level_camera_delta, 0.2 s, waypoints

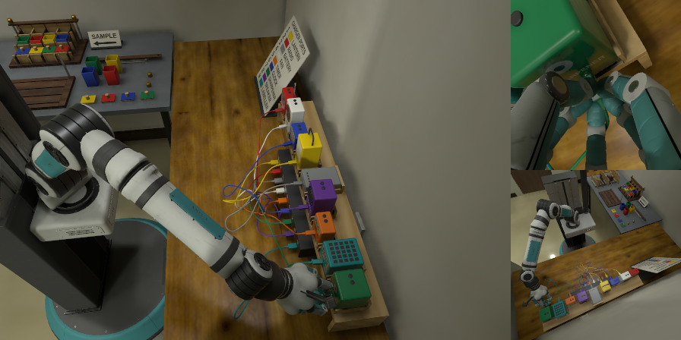R 161 796 265, 67 74 10, -73 67 -10, 11, tips 0 -10 146, 11 -2 146, 7 13 148, -9 13 148, -12 -2 146. Base. Camera 906, 1 78 63, 100 -1 0

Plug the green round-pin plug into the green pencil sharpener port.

R509500502500504500489t500505497i493501497m495489494r507490494l508500496 B500500500
